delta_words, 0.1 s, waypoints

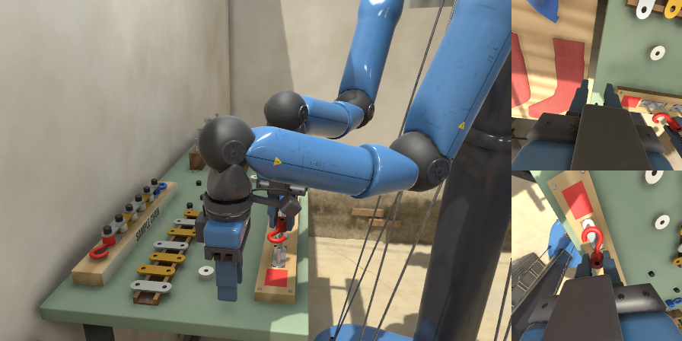R 55 367 665, 0 100 1, -95 0 32, 24. L -37 370 473, 0 100 0, 14 0 99, 32. Base. Camera 452, 0 36 93, 100 -1 0

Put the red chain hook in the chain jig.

R left 8 down 4 near 48 tipnear 1 ccw 11 close 24 L left 20 down 6 near 50 tipaway 0 B500500500
